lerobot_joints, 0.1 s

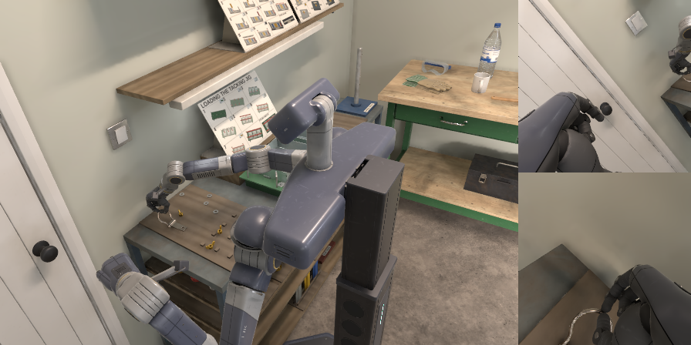R joints -4 77 -77 34 52 -54 35, 711 24 56, 0 0 -100, 99 17 0, 0, tips 18 36 106, 20 52 106, 7 44 63, -10 41 57, -22 41 51. L joints 98 55 -23 112 97 -98 -18, 329 429 311, 46 -13 -88, -85 23 -48, 51, tips 15 -2 124, 14 -92 125, 6 -44 74, -10 -40 66, -21 -39 59. Torso joints 577. Base. Camera -337 739 1038, 50 -65 -57, -82 -56 -7
{"right_j1.pos": -3.9, "right_j2.pos": 77.2, "right_j3.pos": -77.3, "right_j4.pos": 34.4, "right_j5.pos": 52.4, "right_j6.pos": -54.3, "right_j7.pos": 34.7, "right_grip.pos": 0, "right_thumb_x.pos": 17.9, "right_thumb_y.pos": 36.1, "right_thumb_z.pos": 106.0, "right_index_x.pos": 19.5, "right_index_y.pos": 52.5, "right_index_z.pos": 106.2, "right_middle_x.pos": 6.6, "right_middle_y.pos": 44.4, "right_middle_z.pos": 63.2, "right_ring_x.pos": -9.7, "right_ring_y.pos": 40.9, "right_ring_z.pos": 56.6, "right_little_x.pos": -21.7, "right_little_y.pos": 41.4, "right_little_z.pos": 51.1, "left_j1.pos": 97.9, "left_j2.pos": 55.0, "left_j3.pos": -22.5, "left_j4.pos": 111.6, "left_j5.pos": 96.8, "left_j6.pos": -98.2, "left_j7.pos": -18.4, "left_grip.pos": 53, "left_thumb_x.pos": 14.8, "left_thumb_y.pos": -1.6, "left_thumb_z.pos": 124.2, "left_index_x.pos": 14.4, "left_index_y.pos": -92.0, "left_index_z.pos": 125.3, "left_middle_x.pos": 6.3, "left_middle_y.pos": -43.5, "left_middle_z.pos": 73.9, "left_ring_x.pos": -9.6, "left_ring_y.pos": -40.0, "left_ring_z.pos": 66.3, "left_little_x.pos": -21.5, "left_little_y.pos": -38.9, "left_little_z.pos": 59.4, "t1.pos": 576.6, "forward.pos": 0.0, "left.pos": 0.0, "turn_left.pos": 0.0}

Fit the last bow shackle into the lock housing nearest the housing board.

{"right_j1.pos": -3.5, "right_j2.pos": 78.7, "right_j3.pos": -76.4, "right_j4.pos": 35.5, "right_j5.pos": 52.8, "right_j6.pos": -56.4, "right_j7.pos": 34.2, "right_grip.pos": 0, "right_thumb_x.pos": 18.9, "right_thumb_y.pos": 47.1, "right_thumb_z.pos": 99.0, "right_index_x.pos": 20.5, "right_index_y.pos": 44.5, "right_index_z.pos": 101.2, "right_middle_x.pos": 6.6, "right_middle_y.pos": 44.6, "right_middle_z.pos": 63.1, "right_ring_x.pos": -10.5, "right_ring_y.pos": 42.4, "right_ring_z.pos": 56.1, "right_little_x.pos": -21.3, "right_little_y.pos": 41.2, "right_little_z.pos": 51.1, "left_j1.pos": 98.0, "left_j2.pos": 55.0, "left_j3.pos": -22.5, "left_j4.pos": 111.7, "left_j5.pos": 96.8, "left_j6.pos": -98.2, "left_j7.pos": -18.5, "left_grip.pos": 53, "left_thumb_x.pos": 14.8, "left_thumb_y.pos": -1.5, "left_thumb_z.pos": 124.2, "left_index_x.pos": 14.4, "left_index_y.pos": -91.9, "left_index_z.pos": 125.3, "left_middle_x.pos": 6.3, "left_middle_y.pos": -43.5, "left_middle_z.pos": 73.8, "left_ring_x.pos": -9.7, "left_ring_y.pos": -40.2, "left_ring_z.pos": 65.6, "left_little_x.pos": -21.2, "left_little_y.pos": -39.3, "left_little_z.pos": 59.1, "t1.pos": 576.7, "forward.pos": 0.0, "left.pos": 0.1, "turn_left.pos": 0.0}
